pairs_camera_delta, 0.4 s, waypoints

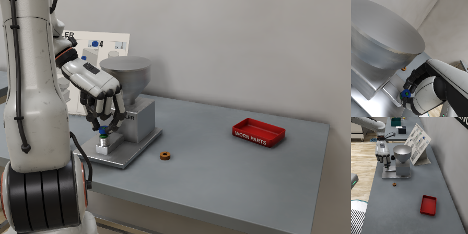R -198 21 1103, -1 92 40, 97 10 -21, 20, tips 21 44 177, 34 86 178, 9 85 178, -15 61 79, -31 59 72. Base. Camera 566, 1 -92 -40

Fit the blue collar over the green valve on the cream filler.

position x=+0 y=+10 z=+4 rotation rx=+0.1 ry=-0.3 rz=-0.2 grip=-15 thumb thumb_x=+2 thumb_y=+9 thumb_z=-2 index index_x=-1 index_y=-5 index_z=-1 middle middle_x=+0 middle_y=-3 middle_z=-2 ring ring_x=+0 ring_y=+0 ring_z=+0 little little_x=+1 little_y=+0 little_z=+0 | base forward=+0 left=+0 turn_left=+0.0
